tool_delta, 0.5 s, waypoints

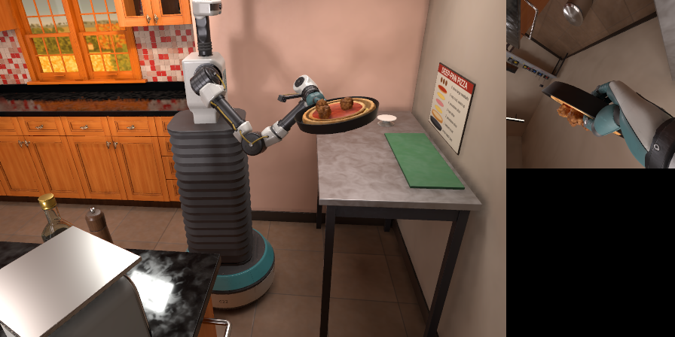R 208 363 1095, 10 -41 -91, 24 89 -38, 29, tips 16 35 121, 22 79 125, 4 80 125, -12 80 122, -27 75 109. Base. Camera 740, -2 46 89, 100 5 0

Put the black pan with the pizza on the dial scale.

R500497501503500501485t501509498i498478495m500485496r500495499l500497500 B510489476
